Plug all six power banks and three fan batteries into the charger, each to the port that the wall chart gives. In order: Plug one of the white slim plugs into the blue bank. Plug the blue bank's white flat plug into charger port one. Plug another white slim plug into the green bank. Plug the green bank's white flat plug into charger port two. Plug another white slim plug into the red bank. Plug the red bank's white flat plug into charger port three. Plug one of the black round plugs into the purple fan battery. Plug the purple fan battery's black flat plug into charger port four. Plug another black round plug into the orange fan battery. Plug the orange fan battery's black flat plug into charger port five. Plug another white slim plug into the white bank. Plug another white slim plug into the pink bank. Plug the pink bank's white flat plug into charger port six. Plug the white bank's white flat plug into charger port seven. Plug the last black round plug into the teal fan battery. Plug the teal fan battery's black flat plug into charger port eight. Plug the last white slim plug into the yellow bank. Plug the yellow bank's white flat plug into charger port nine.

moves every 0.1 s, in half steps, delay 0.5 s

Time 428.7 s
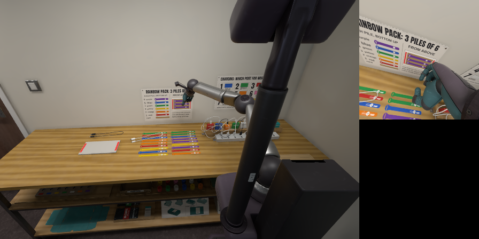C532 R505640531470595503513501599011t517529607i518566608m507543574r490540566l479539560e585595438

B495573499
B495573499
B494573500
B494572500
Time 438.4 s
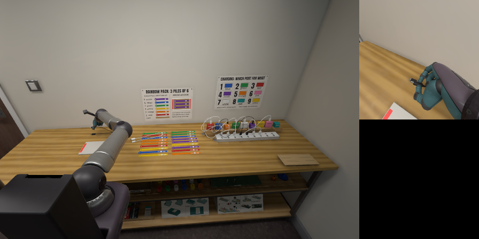C532 R336681518451587489478500597001t518535606i519557608m507545563r490543556l478542551e427629431

R486304483496550500500
R469308467496546500500
R457314448498542500500
R453326422498534502500
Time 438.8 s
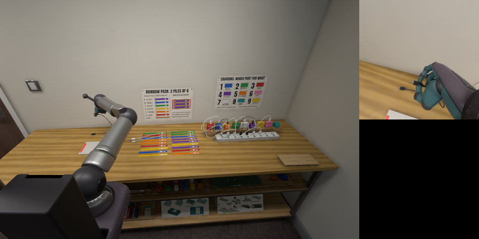C532 R347652520450587499503503600000t517536606i519556607m507545563r490543556l478542551e437608429

R455336398498530502500
R463348379496526502500
R476358366494530503500
R510378367486544505500
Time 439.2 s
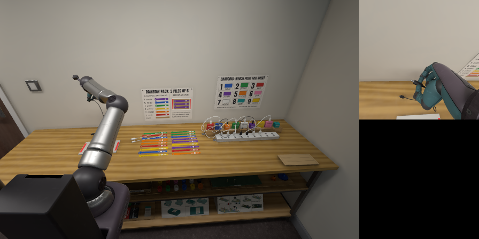C532 R345622517451587510530505595000t518536605i519556607m507545562r490543556l478542551e430589424

R551402375479562512500
R591432393474578518500
R619458413470588525500
R634476426470590529500
